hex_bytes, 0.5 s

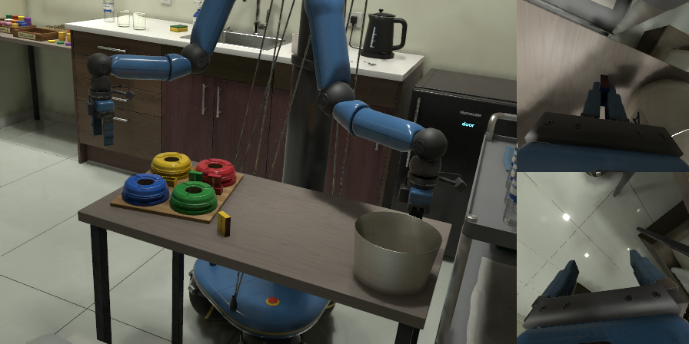R -451 586 1617, 0 100 0, 55 0 -83, 94. L 414 611 1152, 0 100 0, -25 0 -97, 14. Base. Camera 653, 3 38 92, 100 -7 0

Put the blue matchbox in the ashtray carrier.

80080080080080080000067D80E542800800800DE2800800800
